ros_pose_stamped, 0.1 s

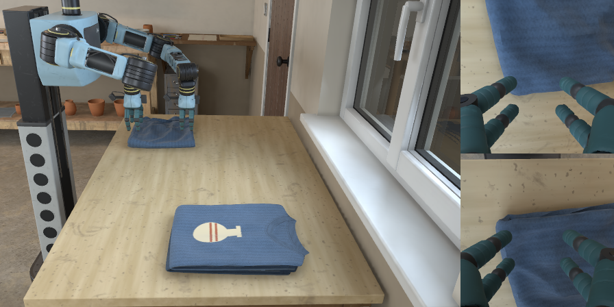R 248 11 869, 0 10 -99, 1 99 10, 55, tips 18 -35 131, 19 36 131, -19 36 131, -19 -35 131. L 458 20 869, -1 10 -100, 0 100 10, 46, tips 18 32 131, 19 -30 131, -19 -30 131, -19 30 131. Base. Camera 556 -1543 1450, 5 91 -41, 100 -4 3
right_pose: {position: {x: 0.2481, y: 0.0110, z: 0.8691}, orientation: {x: -0.003, y: -0.999, z: -0.051, w: 0.002}}
right_gripper: {position: 0.0547}
right_thumb: {thumb_x: 0.0184, thumb_y: -0.0352, thumb_z: 0.1312}
right_index: {index_x: 0.0186, index_y: 0.0357, index_z: 0.1313}
right_middle: {middle_x: -0.0186, middle_y: 0.0357, middle_z: 0.1314}
right_ring: {ring_x: -0.0186, ring_y: -0.0354, ring_z: 0.1312}
left_pose: {position: {x: 0.4576, y: 0.0196, z: 0.8688}, orientation: {x: 0.002, y: -0.999, z: -0.050, w: 0.003}}
left_gripper: {position: 0.0456}
left_thumb: {thumb_x: 0.0183, thumb_y: 0.0318, thumb_z: 0.1309}
left_index: {index_x: 0.0186, index_y: -0.0300, index_z: 0.1309}
left_middle: {middle_x: -0.0186, middle_y: -0.0300, middle_z: 0.1309}
left_ring: {ring_x: -0.0186, ring_y: 0.0302, ring_z: 0.1310}
base: {forward: 0.0000, left: 0.0000, turn_left: 0.000}

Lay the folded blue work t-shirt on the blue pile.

right_pose: {position: {x: 0.2483, y: -0.0097, z: 0.8608}, orientation: {x: -0.002, y: -0.999, z: -0.047, w: 0.000}}
right_gripper: {position: 0.0529}
right_thumb: {thumb_x: 0.0184, thumb_y: -0.0341, thumb_z: 0.1314}
right_index: {index_x: 0.0186, index_y: 0.0352, index_z: 0.1313}
right_middle: {middle_x: -0.0186, middle_y: 0.0351, middle_z: 0.1313}
right_ring: {ring_x: -0.0186, ring_y: -0.0349, ring_z: 0.1311}
left_pose: {position: {x: 0.4592, y: -0.0009, z: 0.8612}, orientation: {x: 0.001, y: -0.999, z: -0.048, w: 0.001}}
left_gripper: {position: 0.0536}
left_thumb: {thumb_x: 0.0183, thumb_y: 0.0341, thumb_z: 0.1309}
left_index: {index_x: 0.0186, index_y: -0.0351, index_z: 0.1311}
left_middle: {middle_x: -0.0186, middle_y: -0.0351, middle_z: 0.1311}
left_ring: {ring_x: -0.0186, ring_y: 0.0351, ring_z: 0.1312}
